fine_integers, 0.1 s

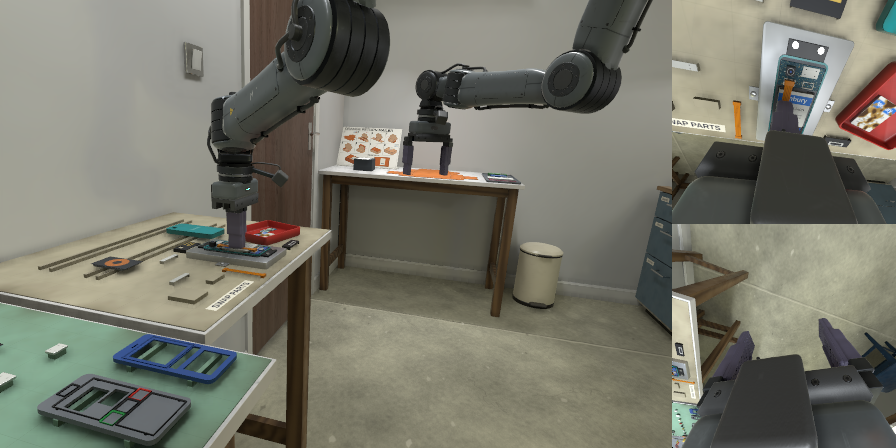R 462 -119 165, 0 0 -100, 0 -100 0, 94. L 300 363 35, 0 0 -100, 86 -51 0, 0. Base. Camera -488 376 268, 94 -26 -24, -25 -97 4
46190,-11950,16476,-31411,4,0,9400,30046,36295,3541,27281,15572,33,0,0,0,0

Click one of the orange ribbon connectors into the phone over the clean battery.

46189,-12027,16479,-31416,4,1,9400,29986,36213,2790,27273,15591,34,0,3,17,-1
